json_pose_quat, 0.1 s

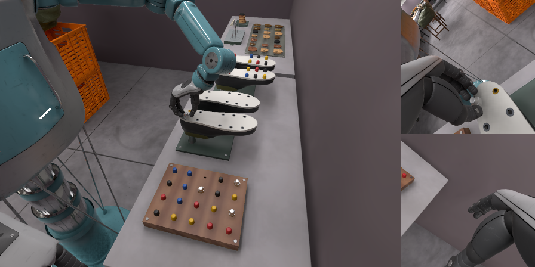R 407 -197 240, 0 0 -100, 100 0 0, 96, tips 15 -12 123, 21 106 124, 4 106 125. L 372 324 127, 0 0 -100, 99 15 0, 19, tips 15 -30 124, 24 -64 125, 7 -64 125. Base. Camera 627 -218 586, -26 68 -68, 94 34 -1
{"right": {"position": [0.407, -0.197, 0.240], "rotation": [0.000, -0.707, -0.707, 0.000], "gripper": 0.096, "thumb": [0.015, -0.012, 0.123], "index": [0.021, 0.106, 0.124], "middle": [0.004, 0.106, 0.125]}, "left": {"position": [0.372, 0.324, 0.127], "rotation": [0.000, -0.650, -0.760, -0.002], "gripper": 0.019, "thumb": [0.015, -0.030, 0.124], "index": [0.024, -0.064, 0.125], "middle": [0.007, -0.064, 0.125]}, "base": [0.000, 0.000, 0.000]}

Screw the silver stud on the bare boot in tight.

{"right": {"position": [0.407, -0.196, 0.240]}, "left": {"position": [0.371, 0.325, 0.127], "rotation": [-0.001, -0.440, -0.898, -0.001], "gripper": 0.020, "thumb": [0.015, -0.030, 0.125], "index": [0.024, -0.063, 0.125]}}
